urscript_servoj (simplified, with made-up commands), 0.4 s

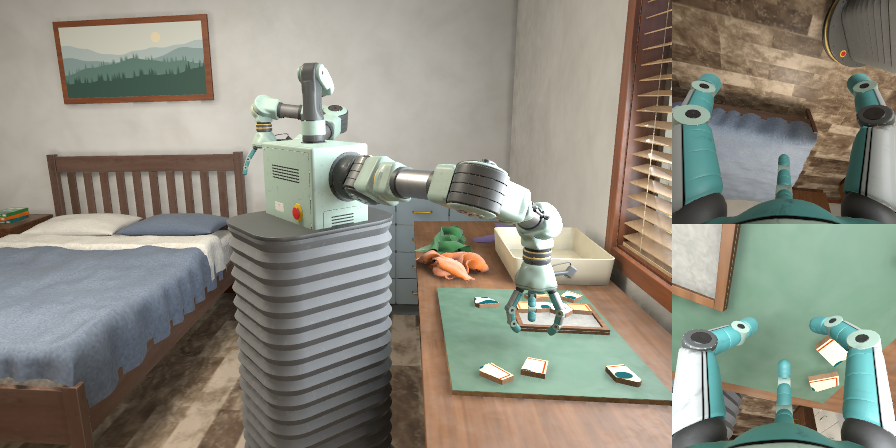R joints 57 101 -80 117 -118 79 -45, 266 -537 72, 0 -1 -100, -77 -64 0, 66, tips 0 -41 146, 36 20 147, -35 21 147. L joints 110 23 67 110 26 121 91, 164 587 324, 0 0 -100, 0 -100 0, 142, tips 0 82 147, 71 -41 147, -71 -41 147. Torso joints 368. Base. Camera -708 -1206 584, 54 81 -23, 83 -56 -3
right: servoj([0.9915, 1.7626, -1.3905, 2.0335, -2.0580, 1.3839, -0.7879])
right: rq_move(136)
right: set_thumb([0.000, -0.041, 0.146])
right: set_index([0.036, 0.020, 0.147])
right: set_middle([-0.035, 0.021, 0.147])
left: servoj([1.9114, 0.3933, 1.1681, 1.9157, 0.4602, 2.1085, 1.5911])
left: rq_move(0)
left: set_thumb([0.000, 0.082, 0.147])
left: set_index([0.071, -0.041, 0.147])
left: set_middle([-0.071, -0.041, 0.147])
set_torso([0.368])
set_base([0.000, 0.000, 0.0000])

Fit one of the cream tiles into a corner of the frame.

right: servoj([0.9455, 2.0940, -1.6561, 2.1660, -1.9504, 1.0179, -1.6279])
left: servoj([1.9095, 0.3921, 1.1691, 1.9148, 0.4605, 2.1095, 1.5929])
set_base([0.000, 0.000, 0.0002])
